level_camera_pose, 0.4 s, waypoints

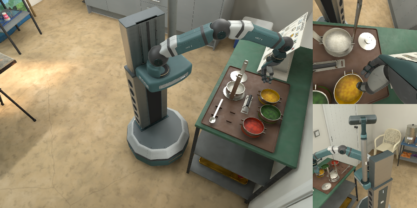R 621 924 863, 12 80 -59, -17 60 78, 23, tips 15 28 124, 21 66 125, 4 66 125. Base. Camera 1841, -3 79 61, 100 4 0
R655731466512580441483560578023t500500500i500500500m500500500 B500500500

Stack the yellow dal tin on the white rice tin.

R658739465512580441484560578023t500499500
